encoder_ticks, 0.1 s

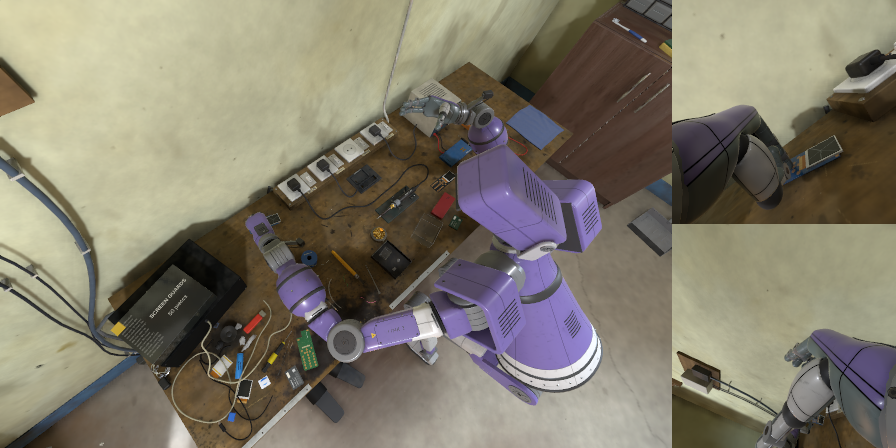R joints 83 39 -9 116 93 -46 77, 571 -89 979, -9 98 17, 99 10 -3, 96, tips 15 -12 123, 21 106 124, 4 106 125, -13 107 122. L joints 87 60 -39 76 71 -27 -4, 734 417 664, 47 -5 -88, -88 11 -47, 0, tips 21 -44 80, 17 -49 125, 6 -44 74, -10 -40 66. Torso joints 137. Camera 265 573 1618, 29 -34 -90, -66 -75 7
2992,2486,1942,3362,3111,1519,2929,96,15,-12,123,21,106,124,4,106,125,-13,107,122,3035,2729,1602,2908,2853,1738,1999,0,21,-44,80,17,-49,125,6,-44,74,-10,-40,66,137

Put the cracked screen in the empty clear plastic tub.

2995,2487,1942,3363,3109,1519,2933,96,15,-12,123,21,106,124,4,106,125,-13,107,122,3002,2807,1587,2986,2882,1734,2035,0,21,-44,80,17,-47,124,6,-44,74,-10,-40,67,137
